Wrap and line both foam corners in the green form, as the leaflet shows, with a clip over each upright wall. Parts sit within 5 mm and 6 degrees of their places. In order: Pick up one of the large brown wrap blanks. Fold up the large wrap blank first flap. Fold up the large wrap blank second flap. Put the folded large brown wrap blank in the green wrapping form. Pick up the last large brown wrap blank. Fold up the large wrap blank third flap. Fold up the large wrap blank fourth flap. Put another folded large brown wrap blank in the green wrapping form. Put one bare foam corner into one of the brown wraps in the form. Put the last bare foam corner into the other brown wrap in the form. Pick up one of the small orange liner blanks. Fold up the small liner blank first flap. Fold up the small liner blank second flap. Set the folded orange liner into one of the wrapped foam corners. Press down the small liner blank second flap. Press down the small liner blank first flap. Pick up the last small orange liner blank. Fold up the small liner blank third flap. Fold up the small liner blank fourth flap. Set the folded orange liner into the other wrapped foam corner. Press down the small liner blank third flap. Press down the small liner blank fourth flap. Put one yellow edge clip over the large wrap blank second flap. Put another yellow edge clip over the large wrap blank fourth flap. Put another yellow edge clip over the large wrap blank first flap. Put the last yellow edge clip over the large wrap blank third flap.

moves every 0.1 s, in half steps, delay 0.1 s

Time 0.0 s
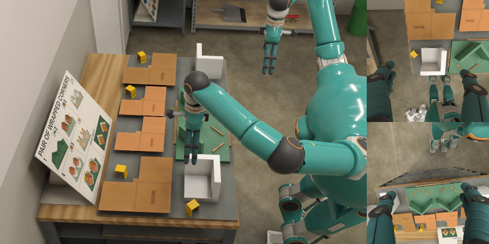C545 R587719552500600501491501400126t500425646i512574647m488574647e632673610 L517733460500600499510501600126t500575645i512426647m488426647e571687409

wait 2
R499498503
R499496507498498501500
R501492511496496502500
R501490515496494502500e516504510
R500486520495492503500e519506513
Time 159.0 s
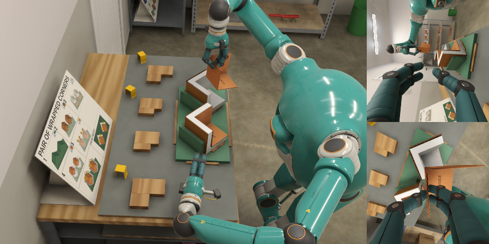C545 R540733559503600502587497548000t500492644i512506646m488505646e566700622 L525749454522500598500600500018t500518645i512483646m488483647e582732376

R510592535501472497500
R506572522502482499500
R502546514500490500500
R501520506
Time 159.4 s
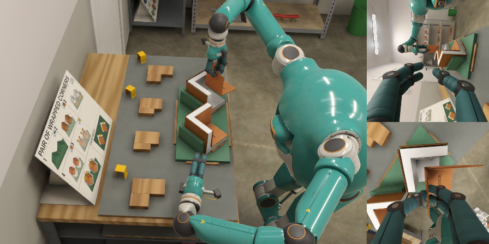C545 R543751568504600504574495567000t500492644i512506646m488505646e576703630 L525749454522500598500600500018t500518645i512483646m488483647e582732376

hold
R500500500t500528482m500474485
hold
R500502500
R498508501
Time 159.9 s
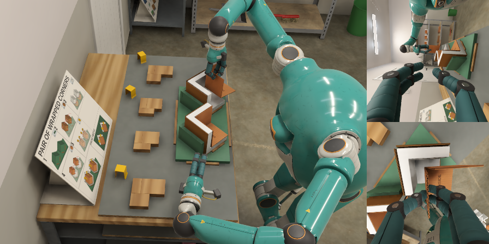C545 R543754569504600503573495569000t500492644i512506646m488505646e578703631 L525749454522500598500600500018t500518645i512483646m488483647e582732376

R498516501
R497530504
R498540505503498501500
R496542506
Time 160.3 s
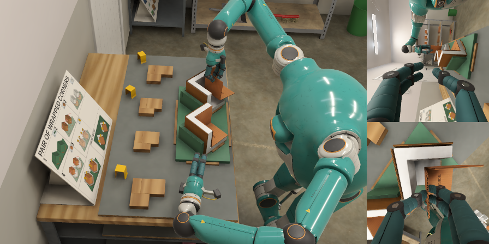C545 R542758569504600504573495569000t500492644i512506646m488505646e578704631 L525749454522500598500600500018t500518645i512483646m488483647e582732376

R494536505
R494528505498500501500
R494522507
R494518507499500503500
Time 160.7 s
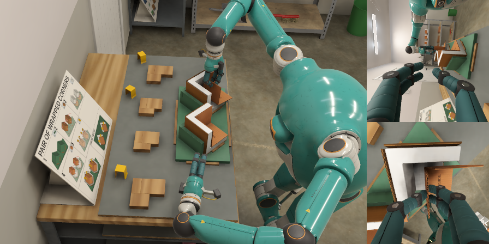C545 R541766570503600504572495569000t500492644i512506646m488505646e578705631 L525749454522500598500600500018t500518645i512483646m488483647e582732376

R495516504
R496510502
R498502501498500501500
hold
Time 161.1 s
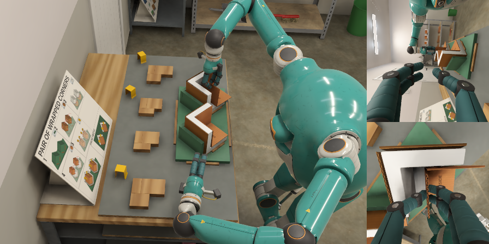C545 R540769571502600504572496569000t500492644i512506646m488505646e579706632 L525749454522500598500600500018t500518645i512483646m488483647e582732376

hold
Rt500522487i500481490m500479489 L503500516496500511500t500496500i500504500m500504500
Rt500508496i500493497m500493497 L507502539491498522500t500495500i500505500m500505500
R501498502t500499500i500501500m500501500 L516500570483498539500e502472499
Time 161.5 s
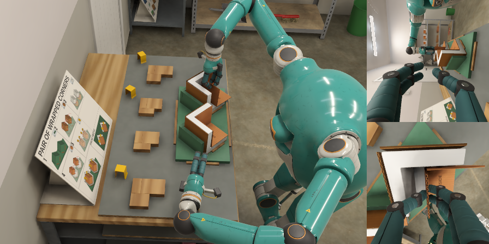C545 R540768571502600503572496569000t500492644i512506646m488506646e579706632 L525749457521503598495600498015t500516645i512485646m488484647e582732376

Rt500498500i500502500m500502500 L521502596477498555500t500495500i500505500m500505500e498464501
Rt500497500i500503500m500503500 L525504612473498564500t500495500i500505500m500505500
R500498500t500496500i500504500m500504500 L527506618470498567500t500495500i500505500m500505500
R500490500t500486501i500513500m500514500 L526502620468500568500t500495500i500505500m500505500
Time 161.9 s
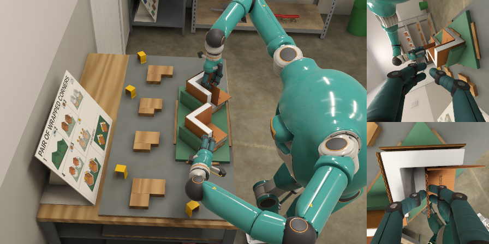C545 R540768572502600503572496569003t500489644i512509646m488508647e580706632 L530751478514527595455587481003t500510645i512490647m488490647e581725376

R503486501t500479501i500521500m500521500 L527504622467504566500t500496500i500505500m500505500
R502478504t500473501i500527500m500527500 L526502616467508562500t500492496i500506497m500506497
R503472505t500481500i500522500m500522500 L526502611466512558500t500481490i500515493m500515493
R497470508500498500500 L525502610464516555500t500472481i500523487m500523487e443388609
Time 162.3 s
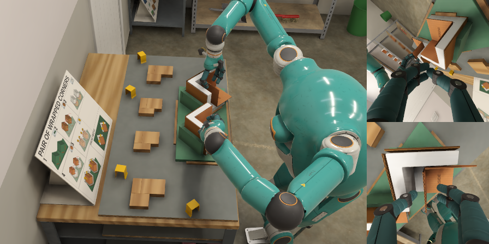C545 R541764572502600503572496569047t500466646i512530647m488530647e581705632 L536753503498552585419550468000t500505644i512496646m488496646e572712385

R490470511500494500500 L525502612462518551500t500475483i500521488m500521488e452380638
R477470517500490500500 L527504618460522550500t500482489i500515492m500515492
R465468525498486501500t500499500 L527502622456526552500t500490494i500508496m500508496
R456466530498482501500 L528504624451530550500t500496498i500503499m500503499
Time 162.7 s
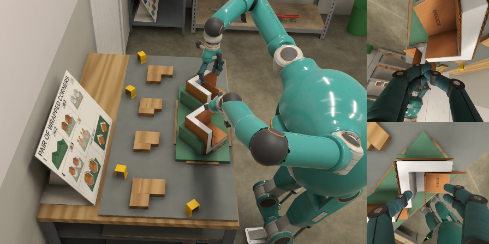C545 R537758575502600503568497573063t500459645i512539646m488540647e582704632 L541754528486572568403506475000t500500642i512499644m488499644e562686415

R449462533498478501500 L527504627448532545500t500502501i500498501m500498501
R446460535498476501500 L527504627447534538500t500504501i500497501m500497501
R444460536498476501500 L529504626446538535500t500504501e522520678
R446462535498478501500e480496490 L530508619448538531500e528542666
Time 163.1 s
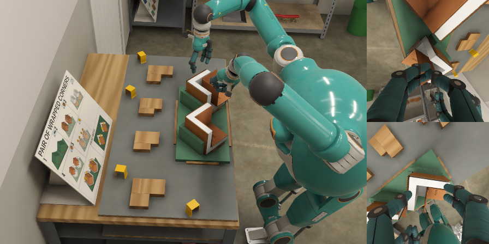C545 R526749582501600501555498584064t500459646i512539646m488540647e580704631 L547756555475587542405470506000t500503643i512496646m488496646e564674457

R447462534499478503500 L527512609454534529500i500498501e536558651
R452464529501480502500 L520526584464524522500e539558619
R461472525501484502500 L508550549478514515500m500498501
R471478518501488502500 L497556521491508509500t500502500
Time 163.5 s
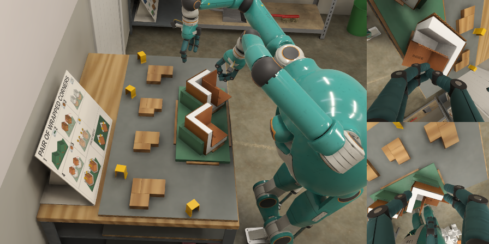C545 R515741589501600500541499591064t500459646i512539646m488540647e574704629 L552760575465592519416461538000t500504643i512496646m488496646e571686489

R483488510500492500500 L494550505
R491494504500496500500 L496534500i500499500
R496498502
L500502500
